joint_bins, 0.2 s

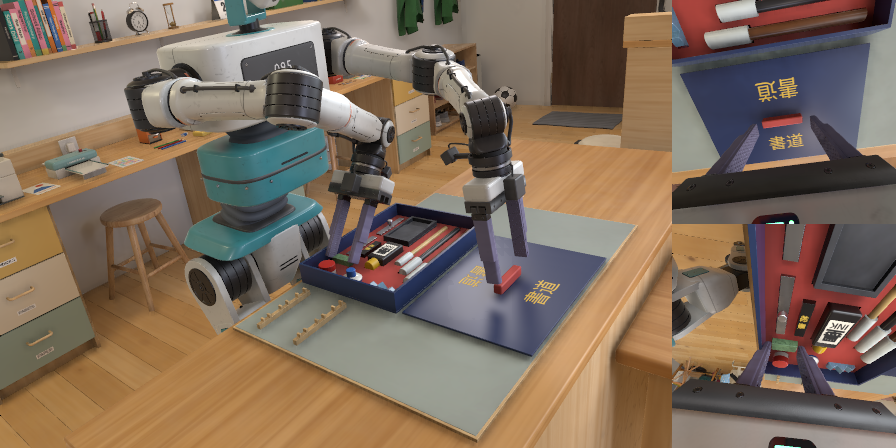R joints 92 -8 -116 98 -83 98 14, 301 -66 39, 0 -58 -81, 100 0 0, 48. L joints 83 0 -91 47 79 -79 -132, 613 16 56, 15 0 -99, 0 100 0, 96. Torso joints 356. Base. Camera 1000 -792 554, -64 66 -41, 75 65 -14

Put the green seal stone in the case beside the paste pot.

132 129 132 130 131 131 128 97 128 128 128 128 128 128 128 191 128 128 128 128
